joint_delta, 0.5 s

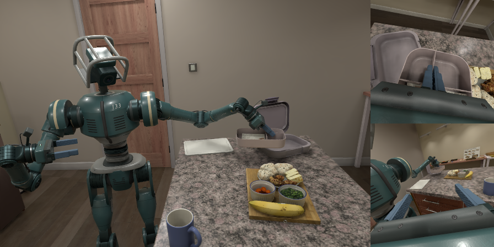R joints 36 24 -10 108 -61 88 -44, 383 -75 255, -27 96 -7, 96 27 1, 110. L joints -41 56 73 94 -142 78 33, 235 793 142, 28 67 -69, 92 -38 0, 3. Torso joints 503. Base. Camera 1268 233 597, -94 12 -32, 15 99 -7

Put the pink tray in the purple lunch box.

R500500500500500500500500 L535598462225410445588497 B500500500
